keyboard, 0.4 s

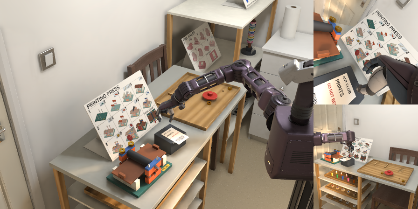R 44 1015 1409, 0 100 0, -97 0 24, 38, tips 12 14 104, 20 65 105, 5 65 105, -8 34 55, -18 32 50. Base. Camera 1153, 0 55 84, 100 0 0

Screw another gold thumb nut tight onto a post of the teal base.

> a1 f2 w3 x1 B 12 -73 -8.8
